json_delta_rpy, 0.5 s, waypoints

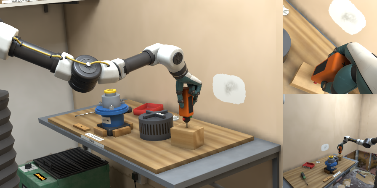R 485 -665 186, 0 5 -100, 95 -32 -1, 39, tips 13 19 124, 23 73 125, 6 73 125, -10 43 56, -22 42 51. Base. Camera -1123 -1270 640, 87 43 -23, 43 -90 -7

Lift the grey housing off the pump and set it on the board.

{"arm": {"position": {"x": 2.6, "y": 10.9, "z": 58.2}, "grip": 0.60, "thumb": {"thumb_x": 1.9, "thumb_y": -8.4, "thumb_z": 0.0}, "index": {"index_x": 0.0, "index_y": 10.7, "index_z": 0.0}, "middle": {"middle_x": -0.1, "middle_y": 9.4, "middle_z": 0.0}, "ring": {"ring_x": 0.1, "ring_y": -2.1, "ring_z": 7.4}, "little": {"little_x": 0.4, "little_y": -1.6, "little_z": 6.2}}, "base": {"forward": 0.0, "left": 0.2, "turn_left": 0.0}}
